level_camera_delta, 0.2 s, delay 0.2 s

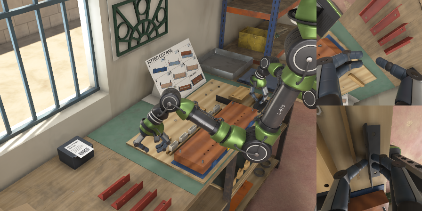R 549 990 1591, 17 98 -13, 78 -22 -59, 7, tips 0 -12 146, 12 12 146, -12 12 146. L -37 839 988, 0 100 0, -99 0 -17, 26, tips 0 22 129, 12 -21 130, -12 -21 130. Base. Camera 1033, -1 54 84, 100 2 0

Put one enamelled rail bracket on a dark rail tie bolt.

R500500500500500500493t500505499i500496500m500496500 L500500500500500500501t500500500i500500500m500500500 B500500500
